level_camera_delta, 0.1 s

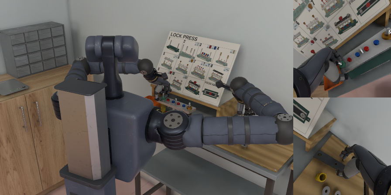R 415 678 1234, 0 100 0, 70 0 71, 44, tips 15 17 124, 23 76 125, 6 76 125, -10 40 66, -21 39 59. L 71 670 1433, 0 100 0, -70 0 -72, 13, tips 17 -26 106, 18 -64 107, 6 -43 73, -10 -40 65, -21 -39 59. Base. Camera 1561, -1 42 91, 100 1 0

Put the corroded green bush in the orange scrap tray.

R500500500500500500499t500501500i500500500m501500500r500500500l500500500 L500500499500500500487t500497499i501507498m500500497r500500497l501500498 B500500500
